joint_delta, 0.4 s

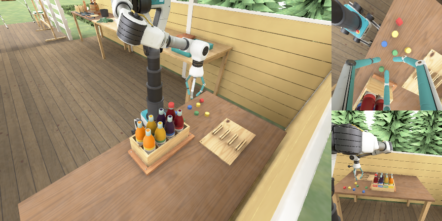R joints 85 22 -112 116 74 -71 90, 444 19 153, 1 -1 -100, 99 13 1, 44, tips 0 -28 199, 25 14 200, -24 14 199. Torso joints 486. Base. Camera 1005 -591 721, -62 44 -66, 57 82 2

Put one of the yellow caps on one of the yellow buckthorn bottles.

R414370473378449529542501t500500499i500501500m500500500 T501 B500500500
